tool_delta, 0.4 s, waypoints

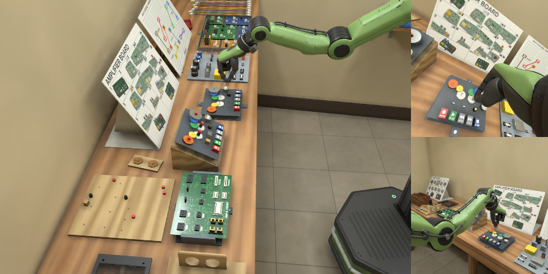R 63 775 1258, -1 100 -5, -96 1 27, 0, tips 15 41 123, 17 53 124, 7 45 63, -10 42 56. Base. Camera 894, -1 64 77, 100 2 0

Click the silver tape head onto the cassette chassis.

R501502526500500498500t501508497i502493497m500500500r500500500 B500500500
